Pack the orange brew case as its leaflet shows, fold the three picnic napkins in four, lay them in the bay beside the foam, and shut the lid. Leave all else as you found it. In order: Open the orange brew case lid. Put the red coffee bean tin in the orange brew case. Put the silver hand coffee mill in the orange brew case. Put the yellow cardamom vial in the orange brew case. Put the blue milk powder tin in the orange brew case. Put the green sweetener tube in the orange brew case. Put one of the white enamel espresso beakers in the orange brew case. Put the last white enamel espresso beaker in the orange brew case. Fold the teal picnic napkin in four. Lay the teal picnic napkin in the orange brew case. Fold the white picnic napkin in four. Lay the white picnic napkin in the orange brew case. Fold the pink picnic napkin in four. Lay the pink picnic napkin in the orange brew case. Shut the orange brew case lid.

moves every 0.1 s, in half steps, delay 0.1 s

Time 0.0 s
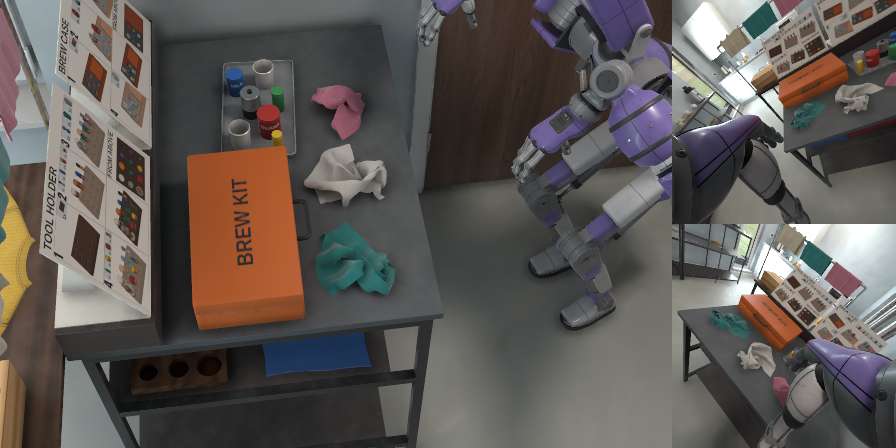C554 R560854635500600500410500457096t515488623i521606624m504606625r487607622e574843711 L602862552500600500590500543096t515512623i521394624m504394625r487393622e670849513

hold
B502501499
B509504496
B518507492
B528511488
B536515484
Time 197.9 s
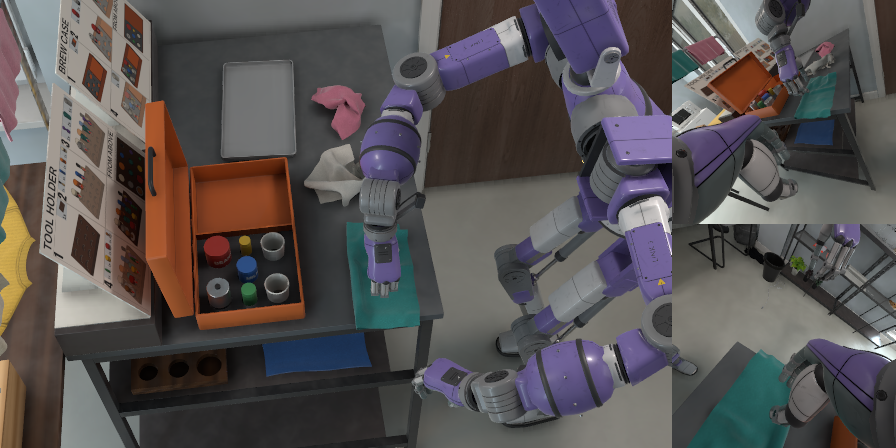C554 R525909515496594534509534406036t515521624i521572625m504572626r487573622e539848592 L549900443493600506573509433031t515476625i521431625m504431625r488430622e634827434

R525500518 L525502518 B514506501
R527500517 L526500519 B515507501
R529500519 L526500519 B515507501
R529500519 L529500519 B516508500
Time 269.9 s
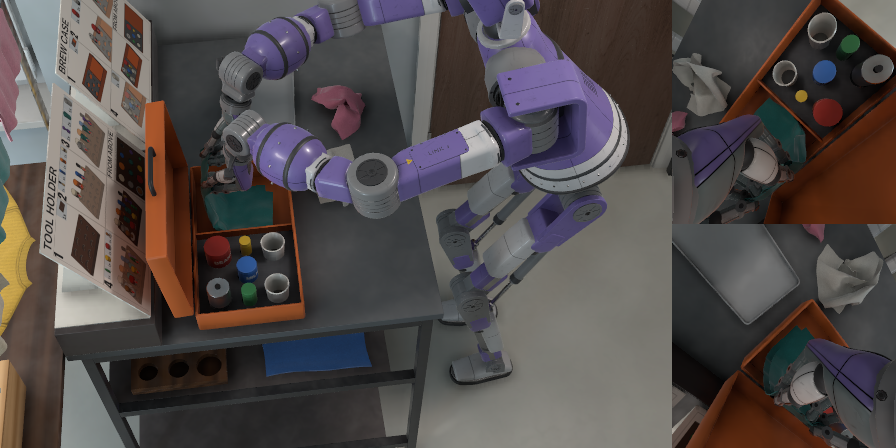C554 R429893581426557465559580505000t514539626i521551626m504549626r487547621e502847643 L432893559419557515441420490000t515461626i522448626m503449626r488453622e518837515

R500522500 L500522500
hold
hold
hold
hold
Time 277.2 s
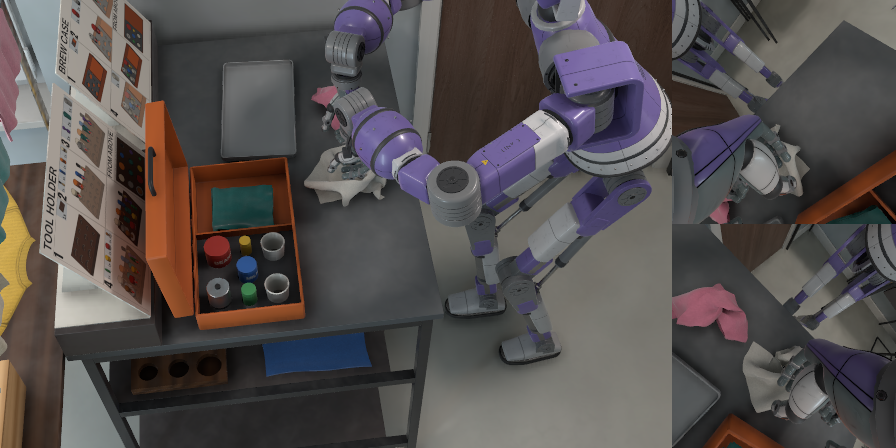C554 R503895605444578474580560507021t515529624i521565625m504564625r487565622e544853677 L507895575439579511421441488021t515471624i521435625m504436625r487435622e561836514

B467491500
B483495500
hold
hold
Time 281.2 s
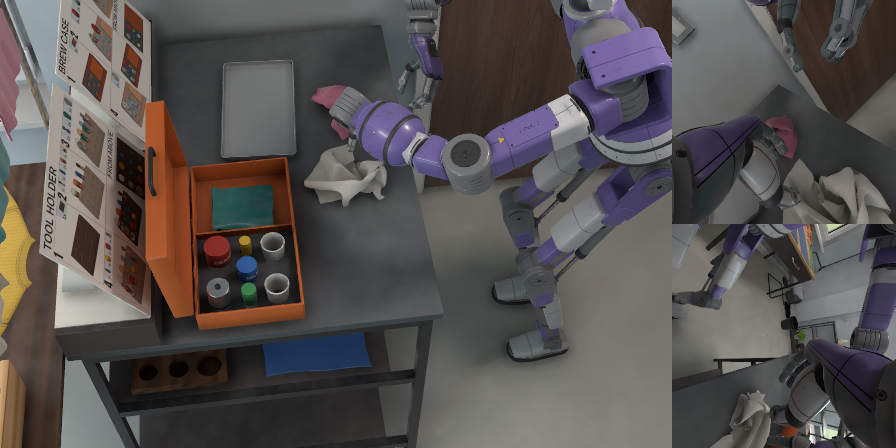C554 R540886618448579467561507421035t515522624i521572625m504572625r487572622e583860715 L507906607494600499503499400052t515487624i521420625m504420625r487419622e563848537

R509498503486516498500 L494512524505468489500
R506498503 L496508516504478493500
hold
L500500500
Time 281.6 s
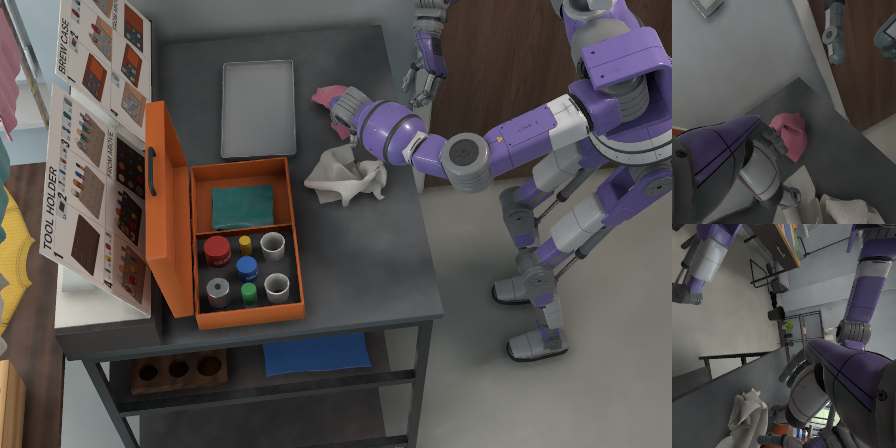C554 R542885619446577466554500416035t515522624i521572625m504572625r487572622e587860717 L506908612500600502522502402052t515487624i521420625m504420625r487419622e563850539

hold
L500504500
L497524497
L494548497e502518516
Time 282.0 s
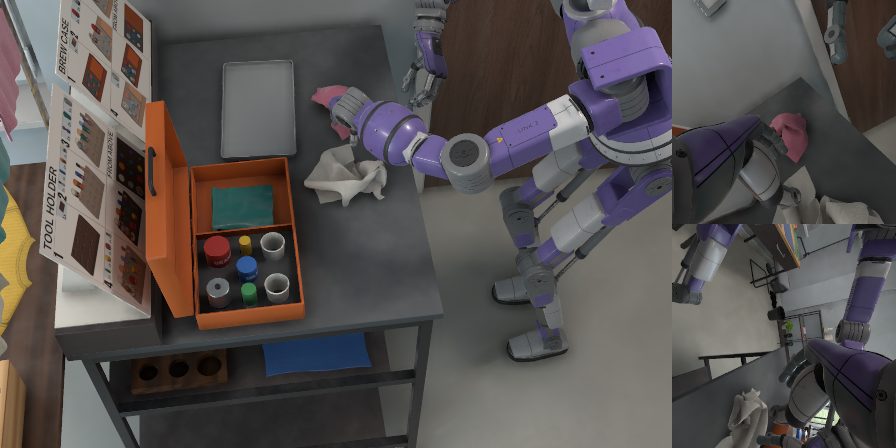C554 R542885619446577466554500416035t515522624i521572625m504572625r487572622e587860717 L506908612500600502522502402052t515487624i521420625m504420625r487419622e564850539

L493560496e503524520
L491558497e504526523
L496556496e506528522
L499552499e508524521
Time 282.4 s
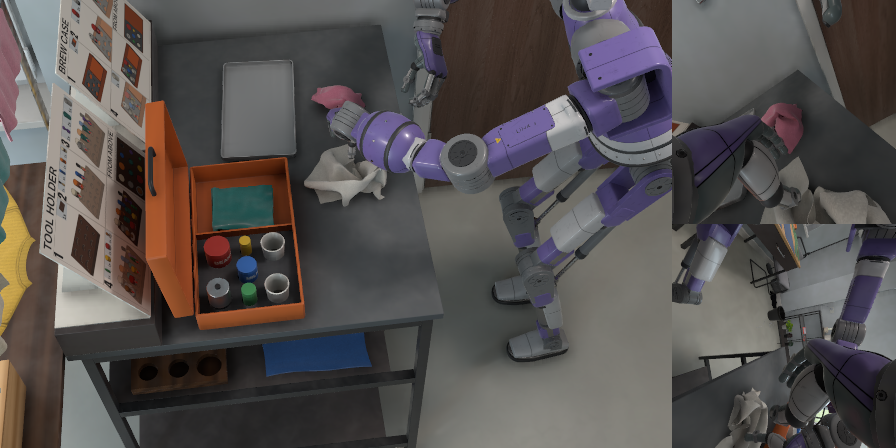C554 R542885619446577466554500416035t515522624i521572625m504572625r487572622e587860717 L504920611500600502522502402052t515487624i521420625m504420625r487419622e564856544

L499534499
L500522500
L500510500
L501510499
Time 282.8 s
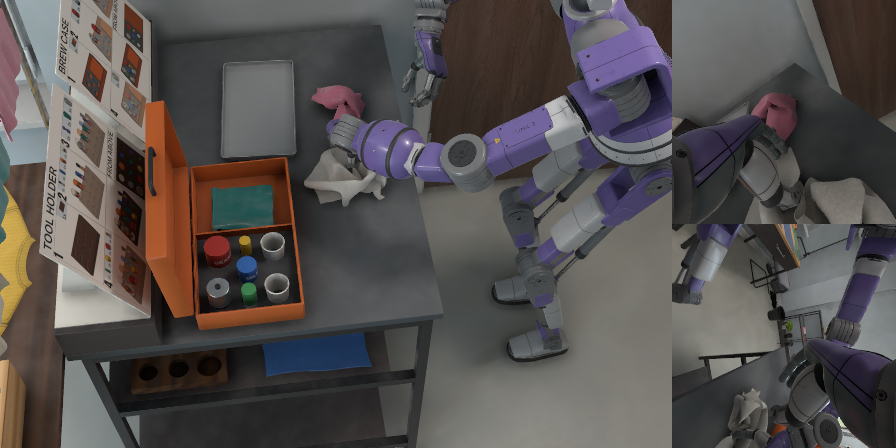C554 R542885619446577466554500416035t515522624i521572625m504572625r487572622e587860717 L504927611500600502522502402052t515487624i521420625m504420625r487419622e565858546

L500506500
hold
hold
hold
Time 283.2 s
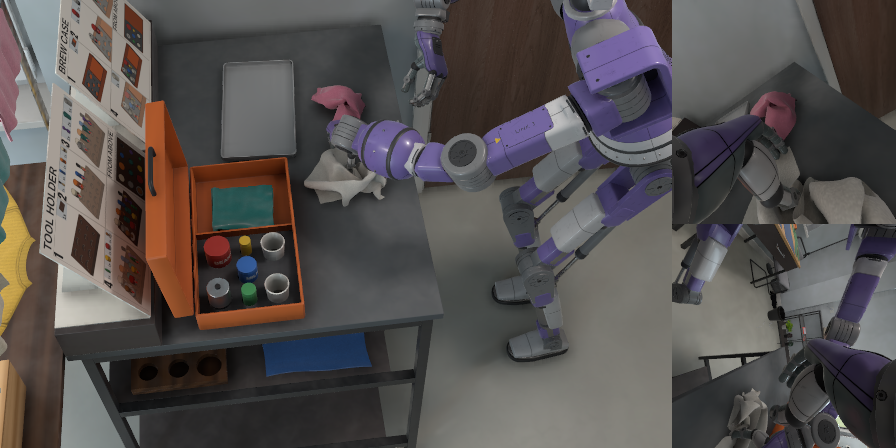C554 R542885619446577466554500416035t515522624i521572625m504572625r487572622e587860717 L504927611500600502522502402053t515487624i521420625m504420625r487419622e565858547

Lt500494500i500505500m500505500r500505500
hold
Li500505500m500505500r500505500
Li500505500m500505500r500505500
Lt500495500m500505500r500505500
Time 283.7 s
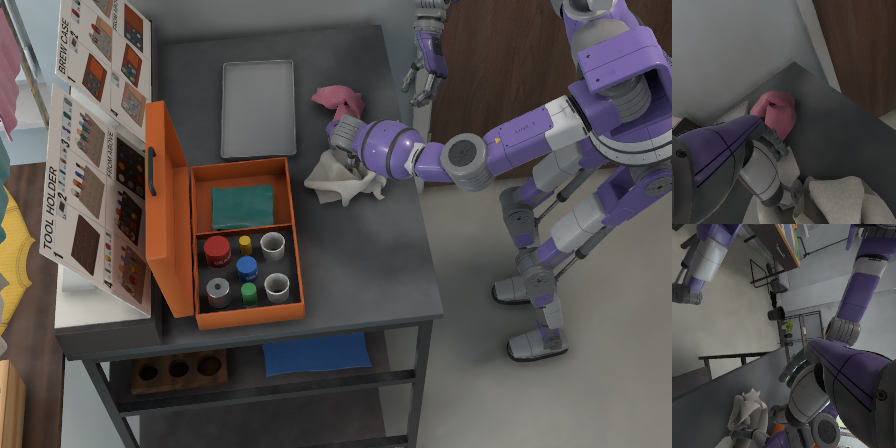C554 R542885619446577466554500416035t515522624i521572625m504572625r487572622e587860717 L504927610500600501522501402047t515486624i521425625m504425625r487424622e565858547

Lt500499500i500504500m500505500r500505500
Li500504500m500505500r500505500
Li500504500m500505500r500505500
Li500504500m500505500r500505500
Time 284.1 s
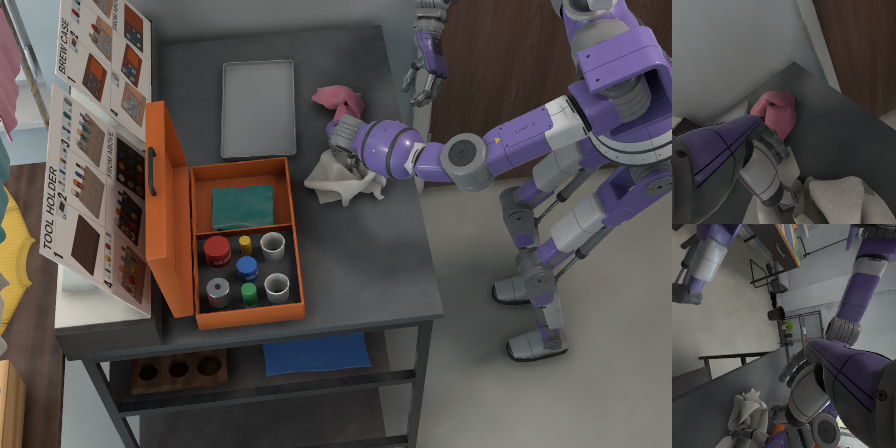C554 R542885619446577466554500416035t515522624i521572625m504572625r487572622e587860717 L504927611500600501522501402041t515487624i521430625m504431625r487430622e565858547

Li500504500m500505500r500506500
Li500504500m500505500r500506500
Li500505500m500505500r500506500
Li500505500m500505500r500506500
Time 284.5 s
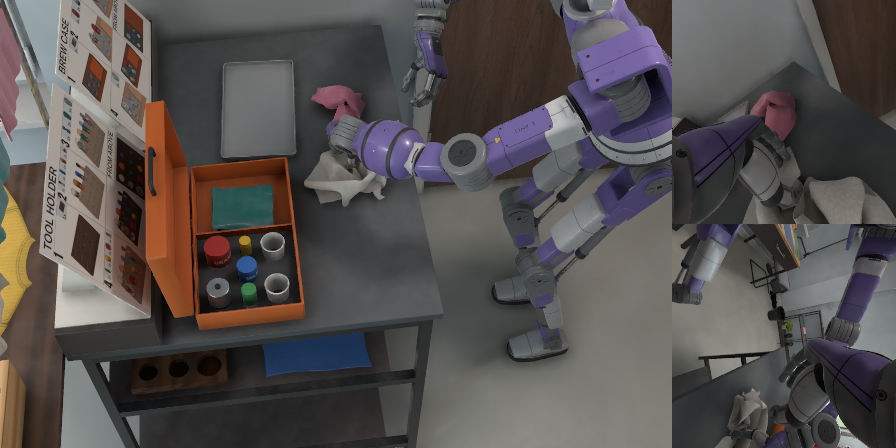C554 R542885619446577466554500416035t515522624i521572625m504572625r487572622e587860717 L504927611500600501522501402036t515487624i521434625m504437625r487437622e565858547

Li500505500m500505500r500506500
Li500506500m500505500r500506500
Li500506500m500505500r500506500
Li500507499m500505500r500506500
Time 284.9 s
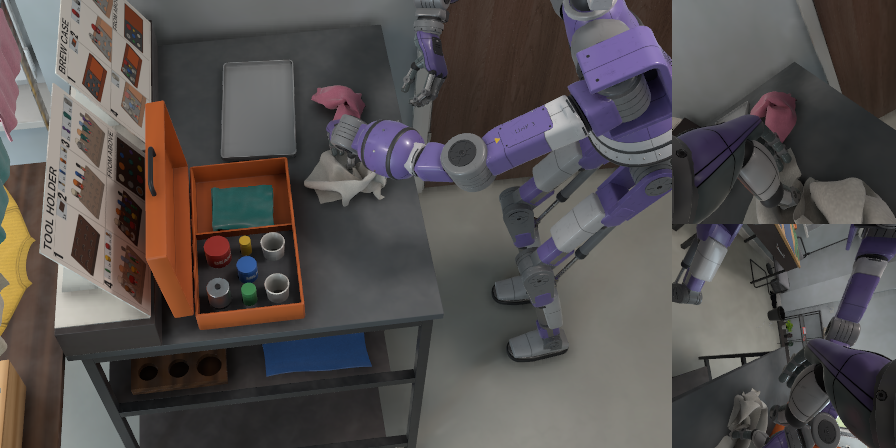C554 R542885619446577466554500416035t515522624i521572625m504572625r487572622e587860717 L504927611500600502522502402031t515486624i521438626m504443625r487445622e565858547

Li500503499m500505500r500506500
Lm500505500r500506499
Lm500505500
Lt500494500i500502500m500501500r500500499
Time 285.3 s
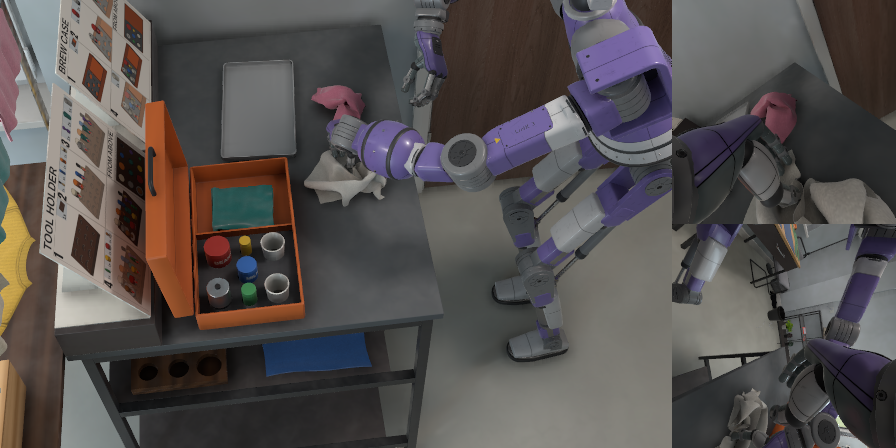C554 R542885619446577466554500416035t515522624i521572625m504572625r487572622e587860717 L504927611500600502522502402025t515485624i521441626m504449626r487452622e565859547

Lt501483498i499508498m500503498r500499500
Lt502472494i499514495m501506496
Lt503466491i499518493m501509496r500501501
Li499514495m501508497
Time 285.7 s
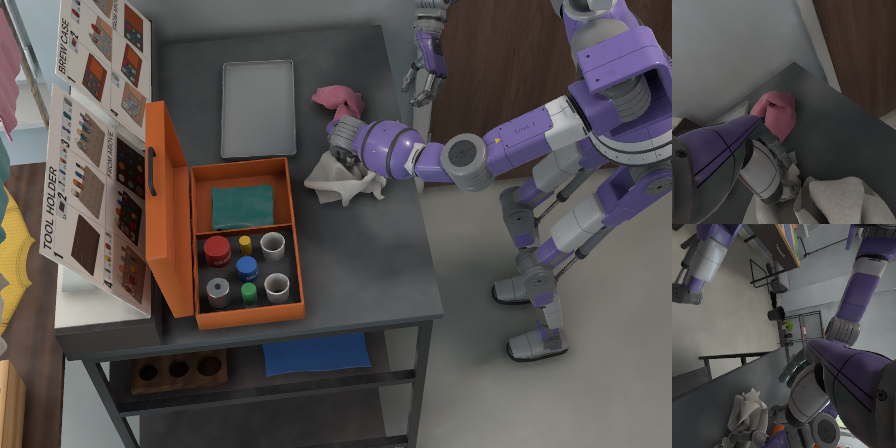C554 R542885619446577466554500416035t515522624i521572625m504572625r487572622e587860717 L504928610500600502522502402000t516467622i520451623m504454623r487452621e565859547

Lt501482494i499511496m500506498
Lt502482493i499513495m500505498
Lt503481493i500515494
Lt503480492i501516494
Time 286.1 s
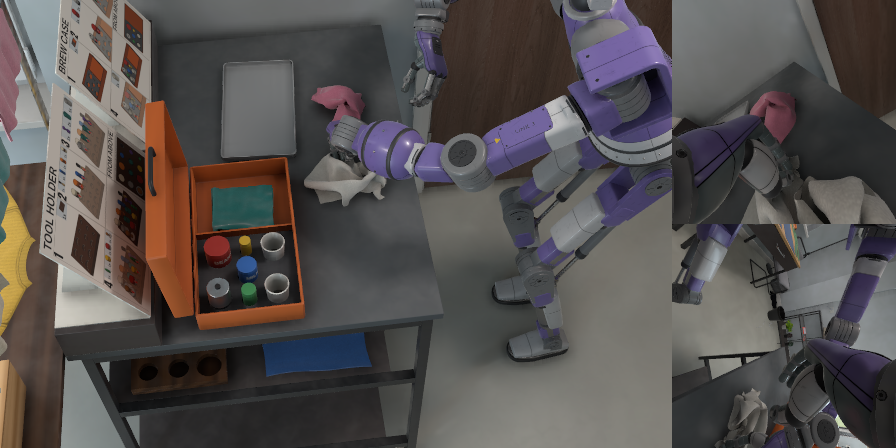C554 R542885619446577466554500416035t515522624i521572625m504572625r487572622e587860717 L504928611500600502522502402000t515463622i518450624m504459622r487453622e565859547

Li500516494m501502499
Lt502480492i499517493
hold
Lt502482493
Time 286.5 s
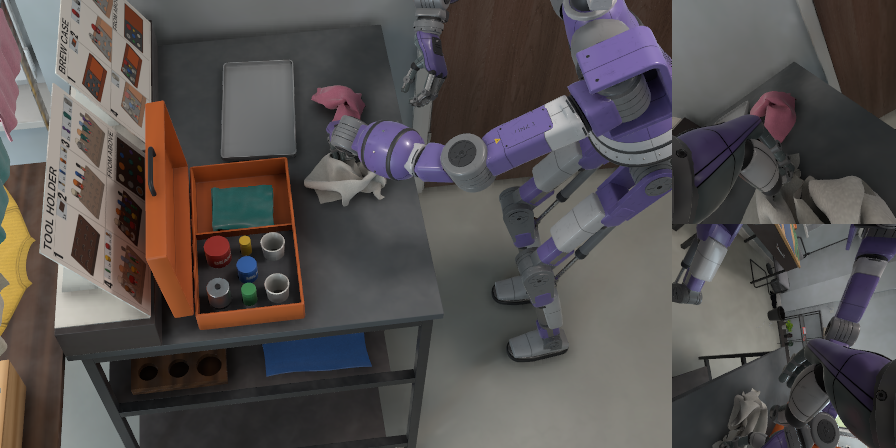C554 R542885619446577466554500416035t515522624i521572625m504572625r487572622e587860717 L504928611500600502522502402000t516460621i521454624m506458623r487453622e565859547

Li499515493
hold
L500498500
L500488497
L500480497
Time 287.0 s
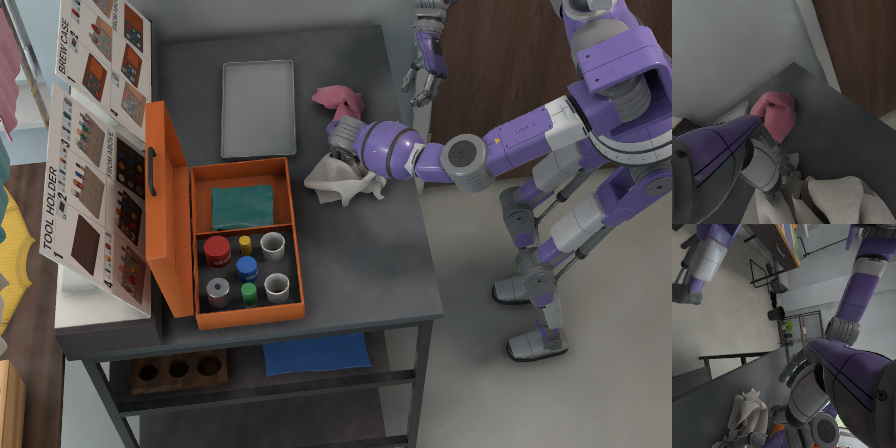C554 R542885619446577466554500416035t515522624i521572625m504572625r487572622e587860717 L504927610500600502522502402000t515460622i520453624m506458623r487453622e565858546

L500476497
L501472499
L501462493
L500454489
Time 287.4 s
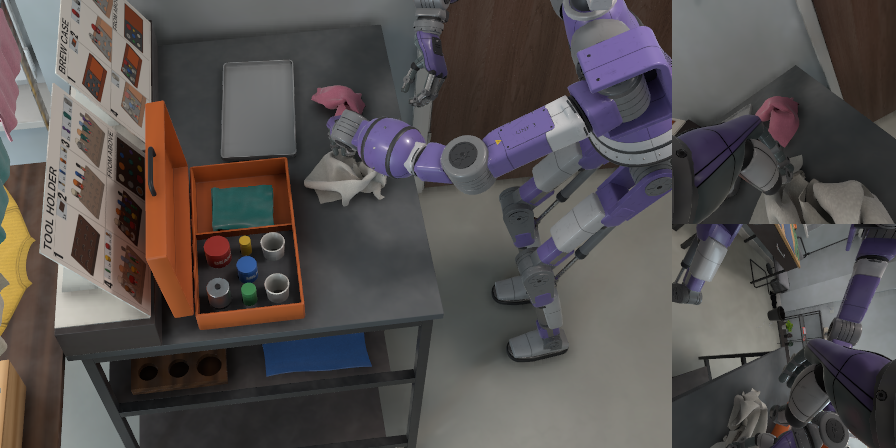C554 R542885619446577466554500416035t515522624i521572625m504572625r487572622e587860717 L505921610500600502522502402000t515460622i520453624m506458623r487453622e565856542

L501452487
L501452487i499513493m499500498r500496500
L501452487e498472476
L500458489t502484493i499512494m499499499e497474480
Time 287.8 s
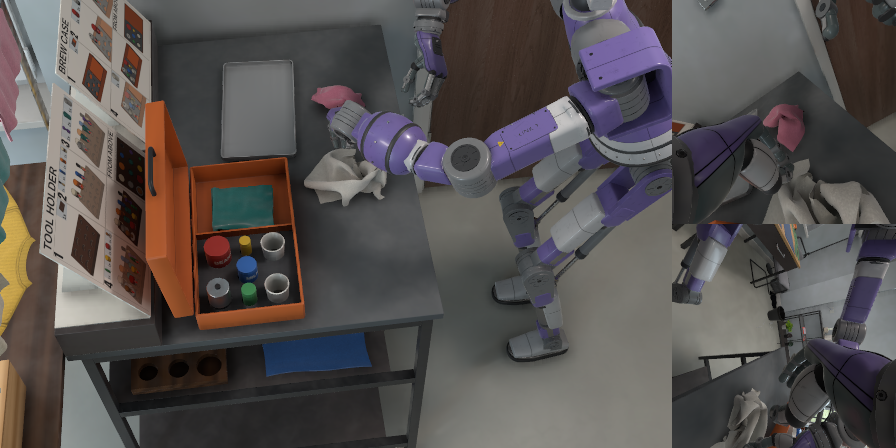C554 R542885619446577466554500416035t515522624i521572625m504572625r487572622e587860717 L505911607500600502522502402000t516458621i522452625m505456623r487450622e564851537

L500476494t501494497i499508496m499498500
L501494499t500504501i499503499m499496502
Lt499510502i500499500m499495502
Li499499500
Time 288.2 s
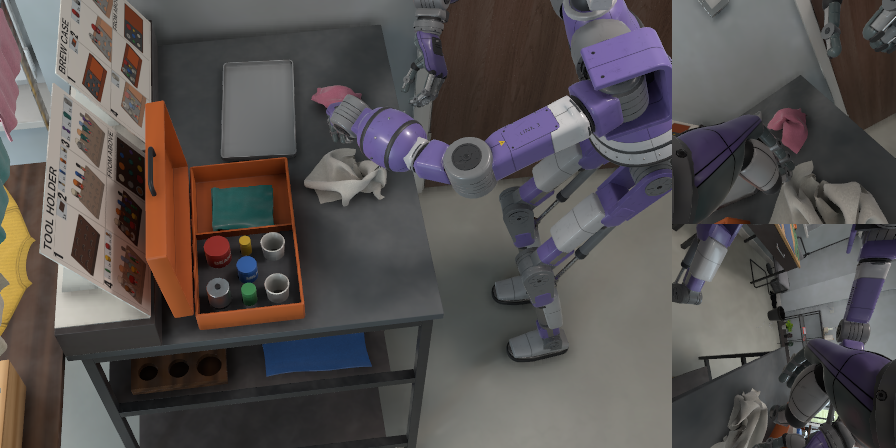C554 R542885619446577466554500416035t515522624i521572625m504572625r487572622e587860717 L505908606500600502522502402000t515461622i522451625m504452624r487449622e564849536

L500504500t499507501i500498500m499496501r500499500
L499508501t500511501i500487502m499487502r499488501
L500510503t500519502i500473503m500474502r500476501
L500512503t500522501i500473501m501472501r500474500
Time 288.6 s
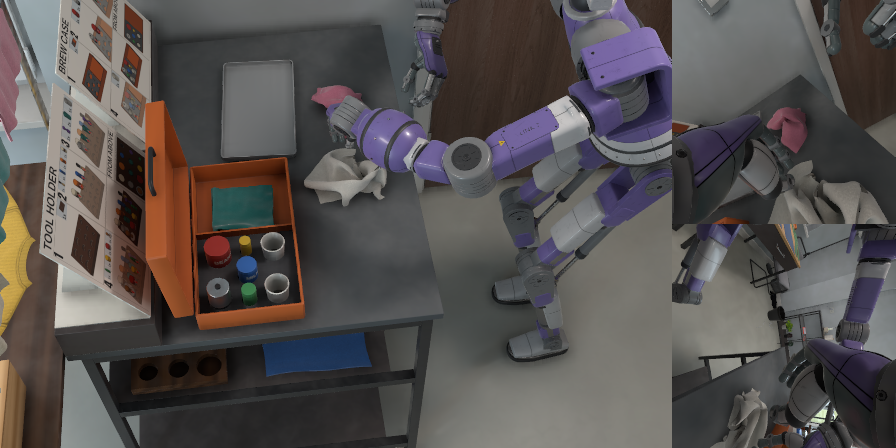C554 R542885619446577466554500416035t515522624i521572625m504572625r487572622e587860717 L505909606500600502522502402031t514478624i522432628m503433627r487433623e564850536

L500512500i499482499m501482499r501483499
L500512500i500488498m501488499r501490499
L500512500t501502500i499494499m500495499r500493499
L500512503i500496499
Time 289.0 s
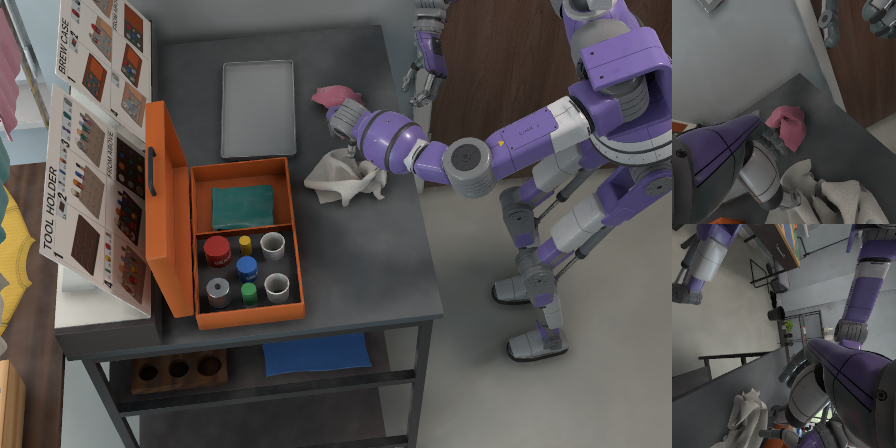C554 R542885619446577466554500416035t515522624i521572625m504572625r487572622e587860717 L505912606500600502522502402058t514490624i521417626m504417626r488418622e564851537

L500512503
L500510503
L500510500
L499510499
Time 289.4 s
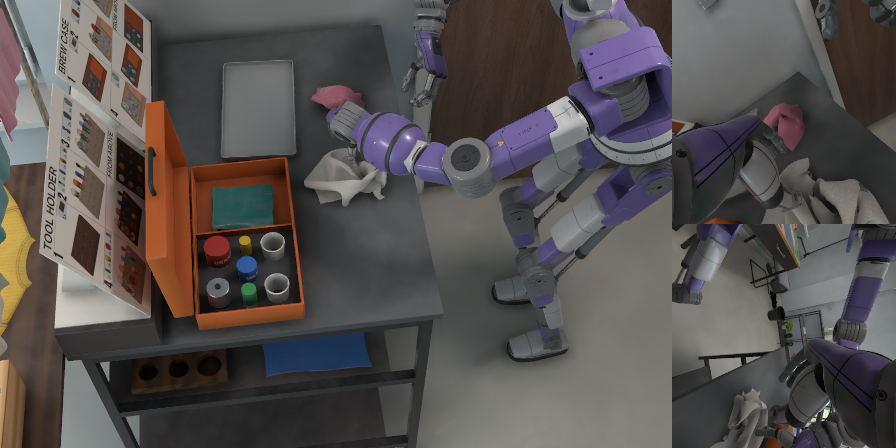C554 R542885619446577466554500416035t515522624i521572625m504572625r487572622e587860717 L505914607500600502522502402058t515489624i521416625m504417625r487416622e564852538

L499510499
L499510501
L500510500
L500510500
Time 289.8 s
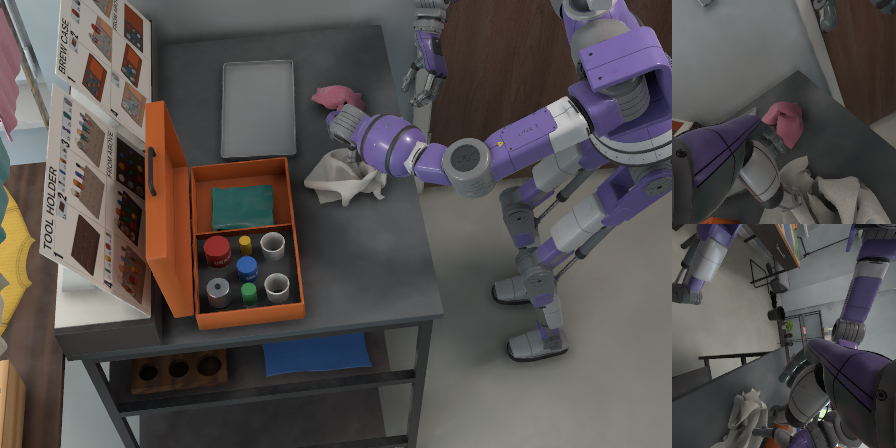C554 R542885619446577466554500416035t515522624i521572625m504572625r487572622e587860717 L505916607500600502522502402058t515489624i521416625m504417625r487416622e565853539

L500510500
L499510501
L500510500
L500510500
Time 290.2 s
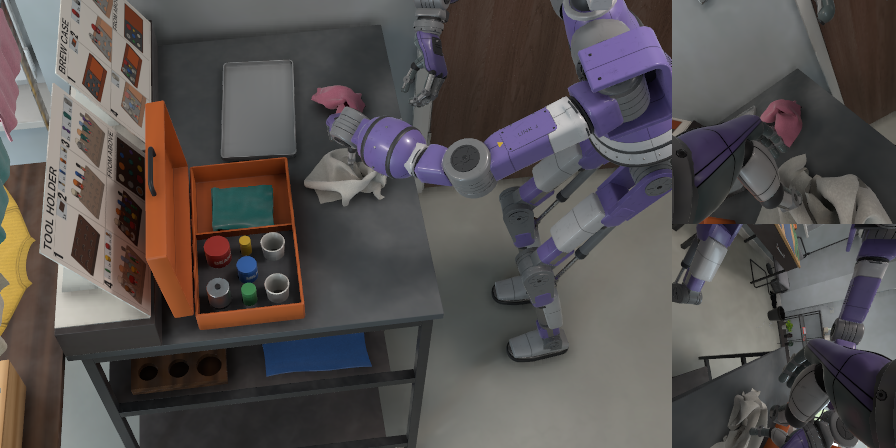C554 R542885619446577466554500416035t515522624i521572625m504572625r487572622e587860717 L504918607500600502522502402058t515489624i521416625m504417625r487416622e565854540

L500514500
L499520501
L500528500
L501530501
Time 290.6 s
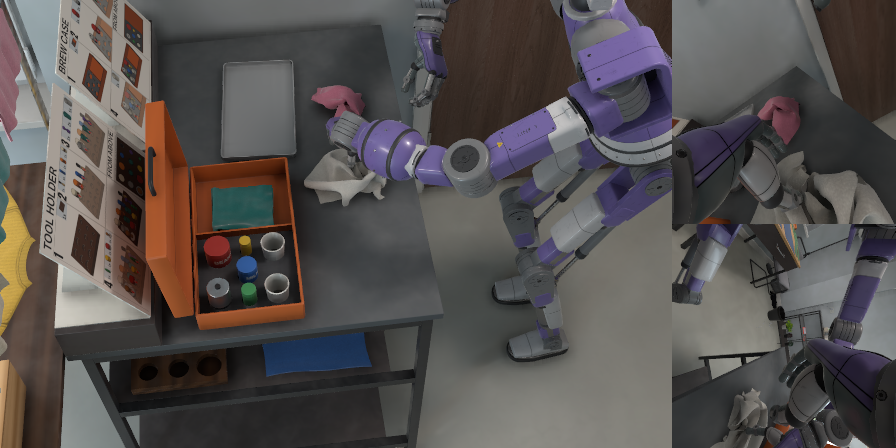C554 R542885619446577466554500416035t515522624i521572625m504572625r487572622e587860717 L504922607500600502522502402058t515489624i521416625m504417625r487416621e565857542

L500526500
L500520500
L500516500
L500514500
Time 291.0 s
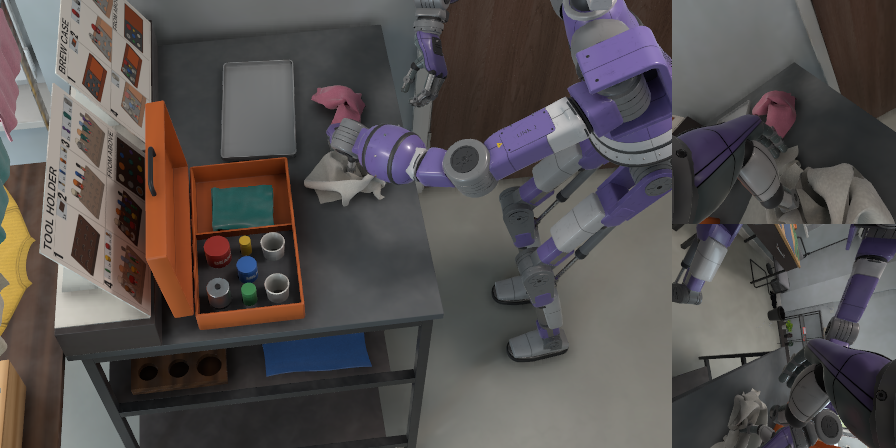C554 R542885619446577466554500416035t515522624i521572625m504572625r487572622e587860717 L504927607500600502522502402058t515489624i521416625m504417625r487416621e566859543

L500510500
hold
hold
Lt500494500i500505500m500505500r500505500
hold
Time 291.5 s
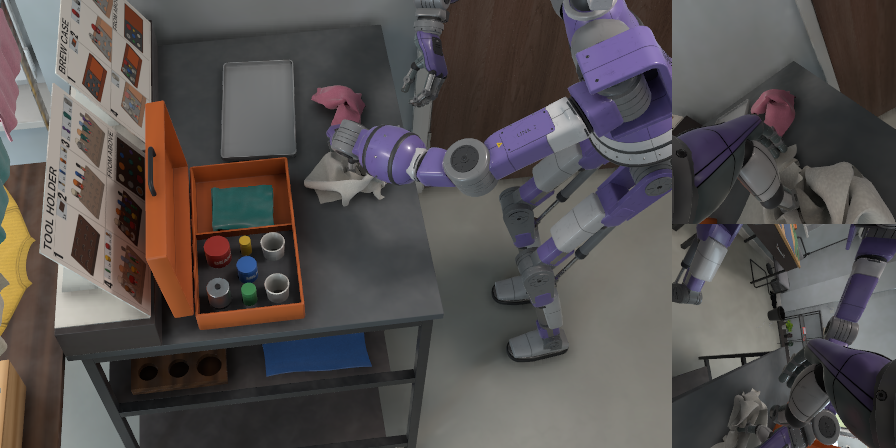C554 R542885619446577466554500416035t515522624i521572625m504572625r487572622e587860717 L504927607500600502522501402056t515489624i521419625m504419625r487418622e566859544

Li500505500m500505500r500505500
L500506500i500505500m500505500r500505500
Lt500495500i500505500m500505500r500505500
Lm500505500r500505500
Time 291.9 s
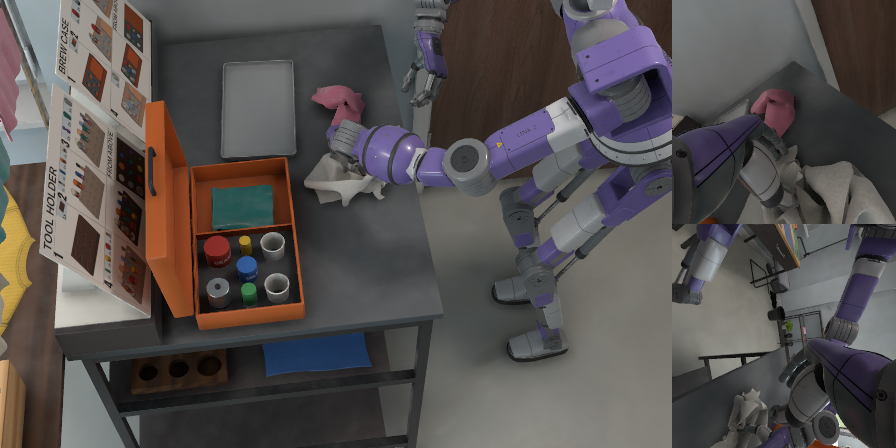C554 R542885619446577466554500416035t515522624i521572625m504572625r487572622e587860717 L504927607500600501522501402050t515488624i521424625m504423626r487424622e566859544

Li500505500m500506500r500505500
Lt500494500i500504500r500505500
Li500504500m500506500r500505500
Lt500499500i500504500m500506499r500505500
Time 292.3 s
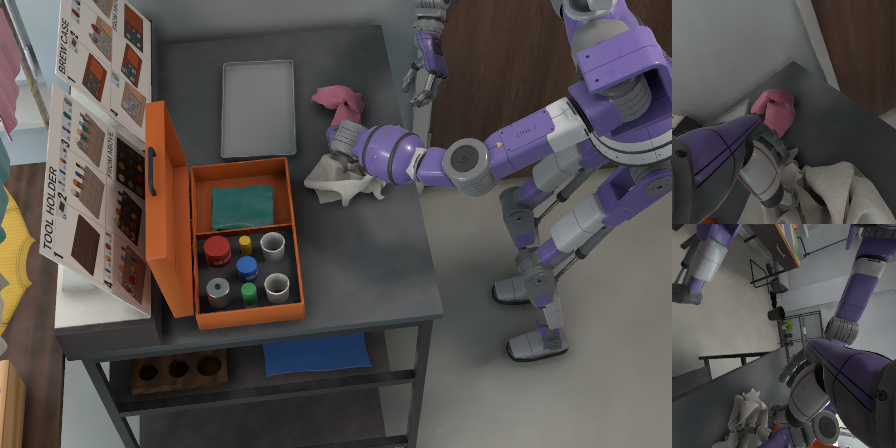C554 R542885619446577466554500416035t515522624i521572625m504572625r487572622e587860717 L504927607500600502522502402044t515487624i521429625m504428626r487430622e566859544

Li500504500m500506499r500505500
Li500504500m500506500r500505500
Li500504500m500505500r500505500
Li500504500m500505500r500505500
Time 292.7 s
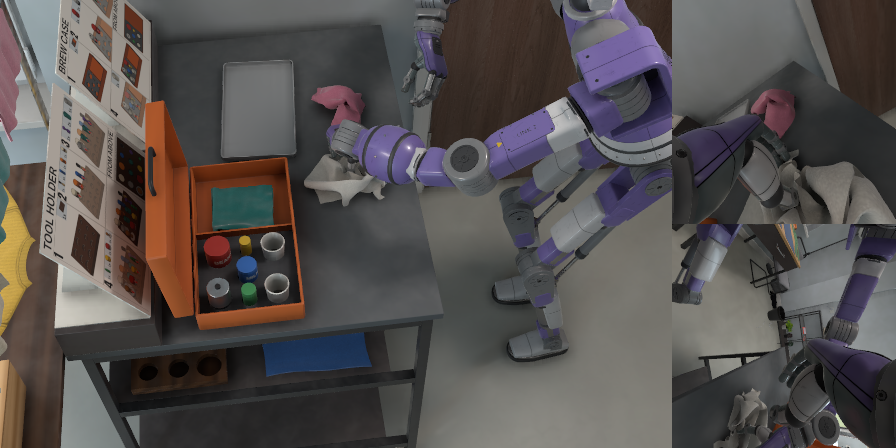C554 R542885619446577466554500416035t515522624i521572625m504572625r487572622e587860717 L504927607500600502522502402039t515488624i521434625m504435625r487436622e566859544

Li500504500m500505500r500505500
Li500505500m500505500r500505500
Li500505500m500505500r500505500
Li500506500m500505500r500505500
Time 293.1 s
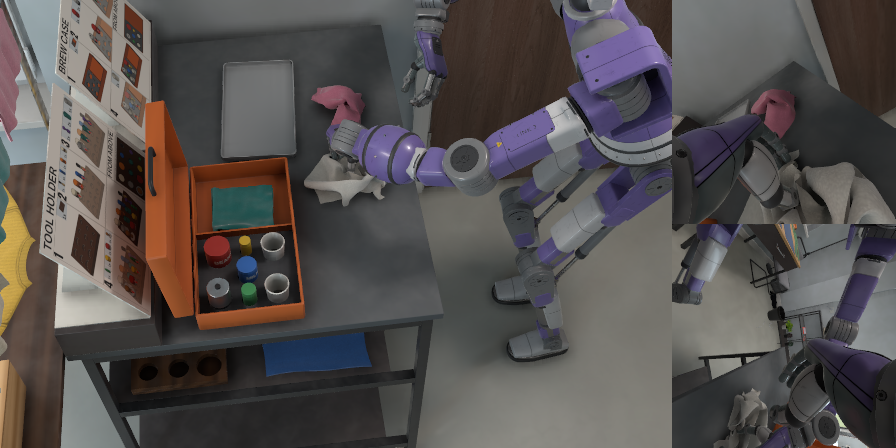C554 R542885619446577466554500416035t515522624i521572625m504572625r487572622e587860717 L504927607500600502522502402035t515488624i521436626m504441625r487442622e566859544

Li500507499m500505500r500505500
Li500503499m500505500r500505500
Li500502499m500505500r500505500
Lm500505500r500506500
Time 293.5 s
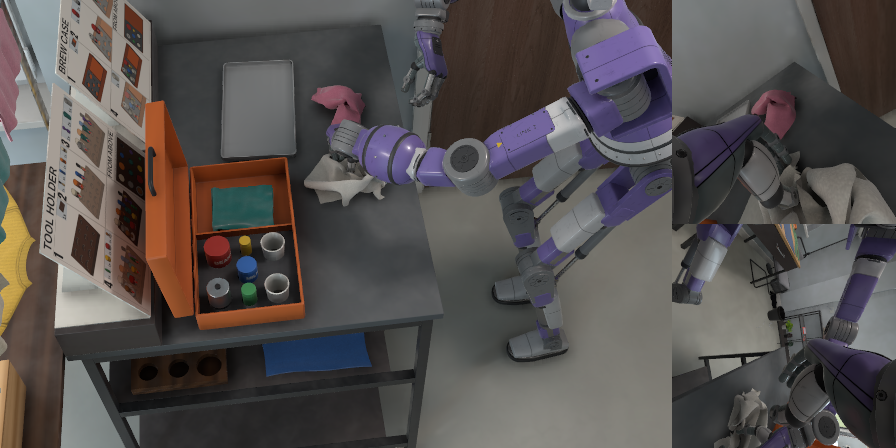C554 R542885619446577466554500416035t515522624i521572625m504572625r487572622e587860717 L504927607500600502522502402029t515487624i521439626m504447626r487448622e566859544

Lm500506500r500505500
Lm500506500
L501506496500500500500t501485498i500506498m501503498r500499500
Lt502473495i499512496m501506496
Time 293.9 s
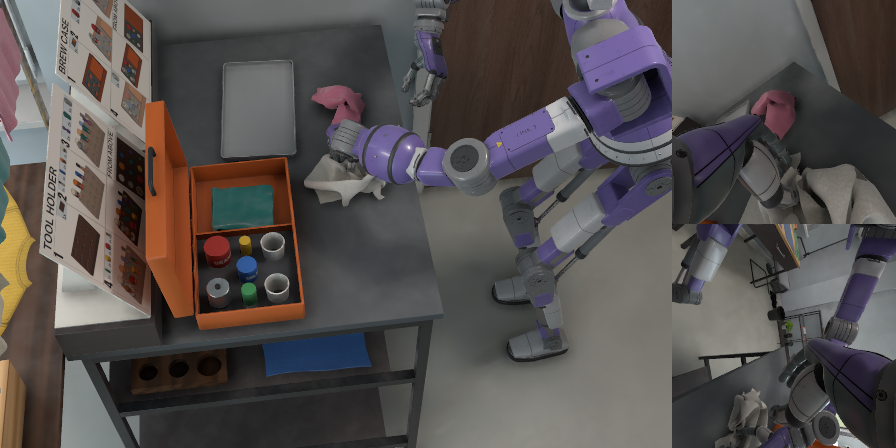C554 R542885619446577466554500416035t515522624i521572625m504572625r487572622e587860717 L504927608499600502522502402024t515485624i521440625m504451626r487452622e566859544

Lt503465491i499517494m501508495r500499500
Lt502472492i499513495r500501500
Lt501483495i499510497m500507498r500502500
Lt501482494i499511496
